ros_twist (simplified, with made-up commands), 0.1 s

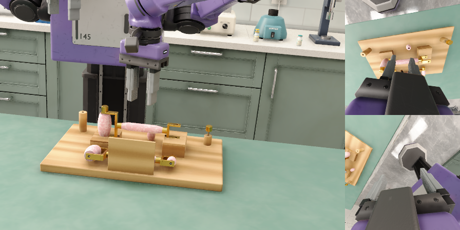R 290 -82 255, 0 0 -100, -72 -70 0, 94. L 523 151 121, 0 0 -100, 38 92 0, 37. Camera 1467 230 437, -94 -1 -35, -4 100 7

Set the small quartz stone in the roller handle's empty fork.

right_twist: {linear: {x: 0.000, y: 0.000, z: 0.000}, angular: {x: 0.00, y: 0.00, z: 0.00}}
right_gripper: {position: 0.094}
left_twist: {linear: {x: -0.010, y: 0.021, z: -0.038}, angular: {x: 0.00, y: 0.00, z: 1.81}}
left_gripper: {position: 0.037}
